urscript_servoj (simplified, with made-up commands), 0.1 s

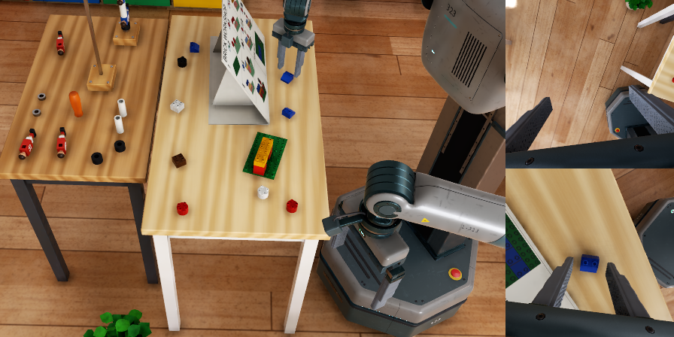R joints 67 93 -115 129 -125 53 -160, 269 -495 45, 0 0 -100, -46 89 0, 54. L joints 106 51 -95 90 100 -98 39, 634 369 403, 0 0 -100, 0 -100 0, 128. Torso joints 761. Base. Camera 1077 725 1365, -31 -53 -79, -89 44 5
right: servoj([1.1608, 1.6217, -2.0106, 2.2506, -2.1752, 0.9278, -2.7949])
right: rq_move(146)
left: servoj([1.8487, 0.8970, -1.6556, 1.5735, 1.7448, -1.7025, 0.6806])
left: rq_move(0)
set_torso([0.761])
set_base([0.000, 0.000, 0.0000])

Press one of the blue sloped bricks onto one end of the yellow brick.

right: servoj([1.1613, 1.6196, -2.0100, 2.2513, -2.1755, 0.9301, -2.7926])
set_base([0.000, 0.000, -0.0002])
